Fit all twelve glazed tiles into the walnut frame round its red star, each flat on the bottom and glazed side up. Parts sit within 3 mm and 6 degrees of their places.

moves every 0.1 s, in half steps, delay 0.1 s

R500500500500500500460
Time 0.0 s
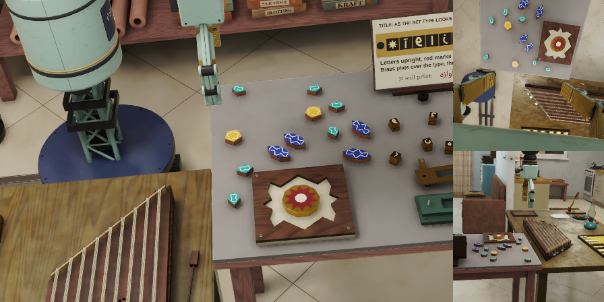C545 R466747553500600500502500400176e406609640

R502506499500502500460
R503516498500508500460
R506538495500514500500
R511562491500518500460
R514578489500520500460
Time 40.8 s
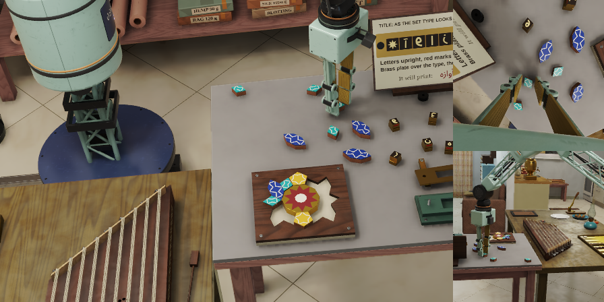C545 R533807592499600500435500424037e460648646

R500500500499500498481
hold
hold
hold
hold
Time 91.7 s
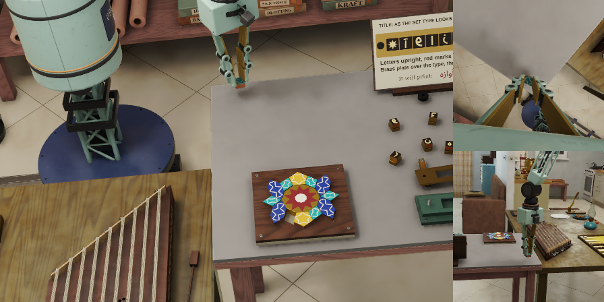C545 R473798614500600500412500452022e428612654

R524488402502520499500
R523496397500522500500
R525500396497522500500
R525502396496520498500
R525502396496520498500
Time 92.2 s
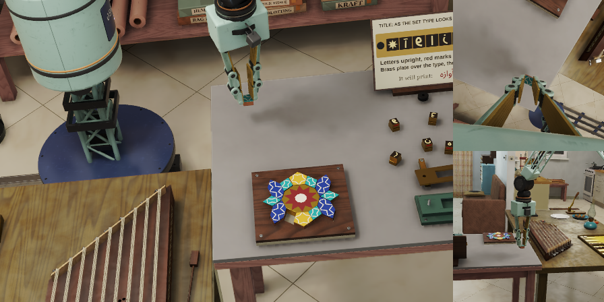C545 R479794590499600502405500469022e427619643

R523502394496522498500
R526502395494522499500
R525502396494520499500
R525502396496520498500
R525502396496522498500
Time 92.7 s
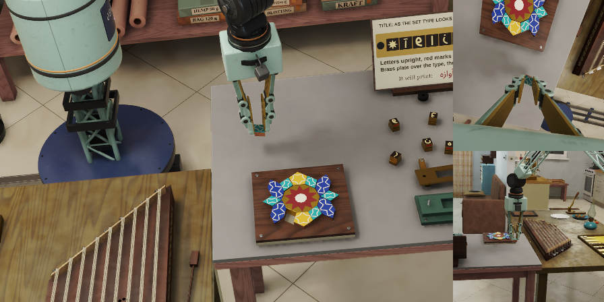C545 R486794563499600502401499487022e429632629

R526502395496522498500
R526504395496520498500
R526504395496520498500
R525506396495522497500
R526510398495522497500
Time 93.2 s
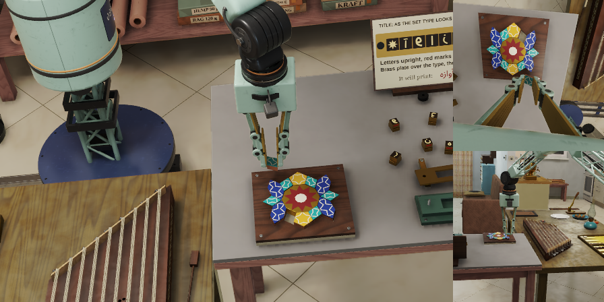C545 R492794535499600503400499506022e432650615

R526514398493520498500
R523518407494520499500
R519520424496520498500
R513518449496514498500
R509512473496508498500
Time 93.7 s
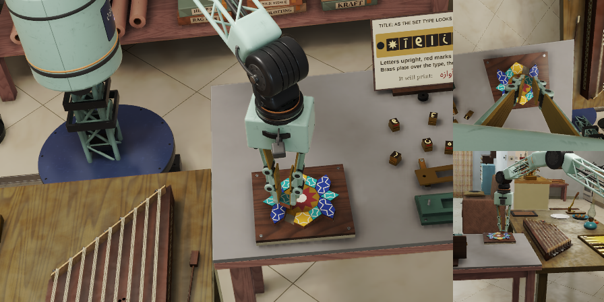C545 R498797511499600502403499525022e434676601

R505506491
hold
hold
hold
hold
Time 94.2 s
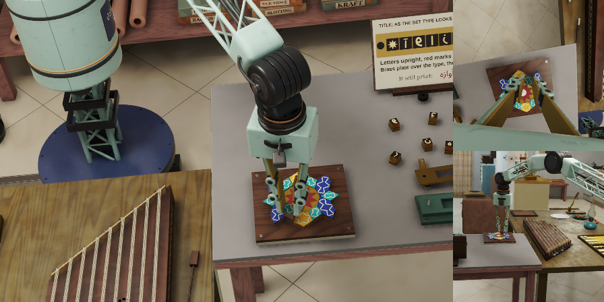C545 R499799507500600500404500529022e435679600

R502504499
R500508500
R500510500
R500510500
R500510500
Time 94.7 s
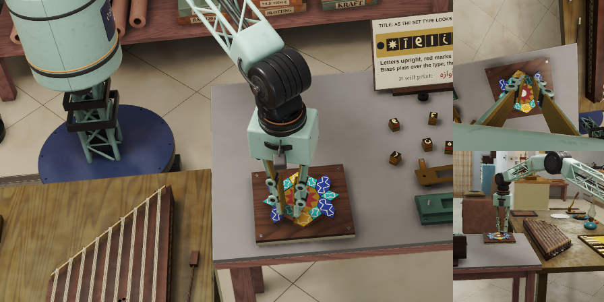C545 R499800507500600500404500529022e435680600

R500512500
R500510500
R500508500
R500506500
hold
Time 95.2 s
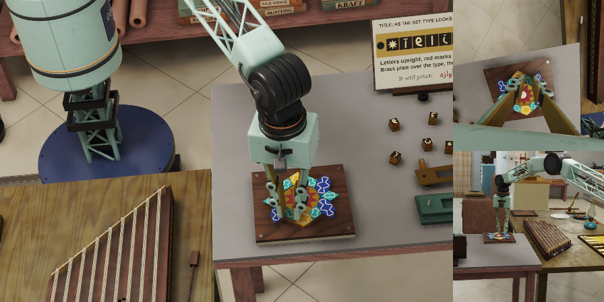C545 R499802507500600500404500529022e435681599

hold
hold
R500500500500500500510
R500500500500500500509
hold
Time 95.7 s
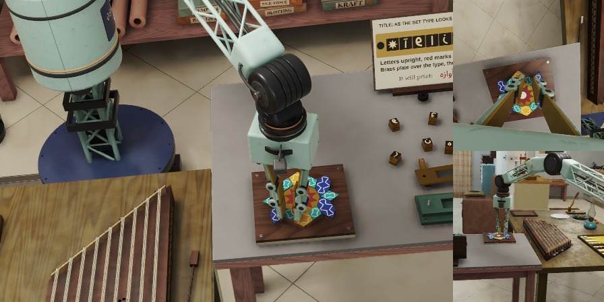C545 R499803507500600500404500529029e435682599

hold
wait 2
R500482500
R498462501500500500540
R495432507500500500540
R492416512500500500540
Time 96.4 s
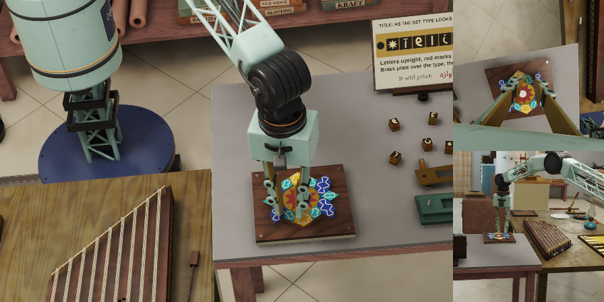C545 R499799507500600500404500529032e435679600

R485406522500500500540
R478410530500500500540
R475426536501500502540
R475446533501500502538
R482470525
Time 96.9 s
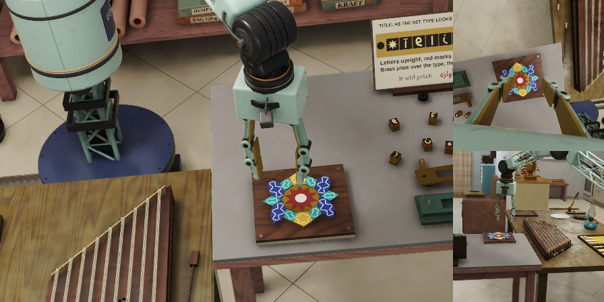C545 R494777513501600499404501529083e430659607

R487484518
hold
R498500501
hold
hold
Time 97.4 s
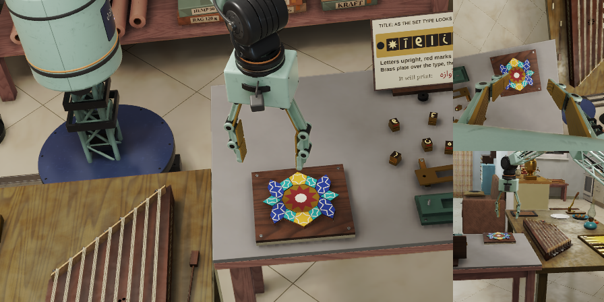C545 R492773517500600499404501529110e427652610

hold
hold
hold
hold
hold
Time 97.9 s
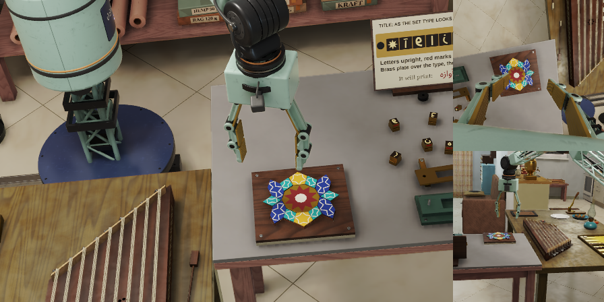C545 R491773517500600500404500529110e428652610

hold
hold
hold
hold
hold
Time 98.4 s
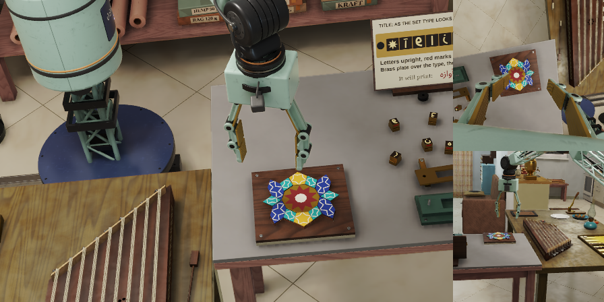C545 R491773517500600500404500529110e428652610

done
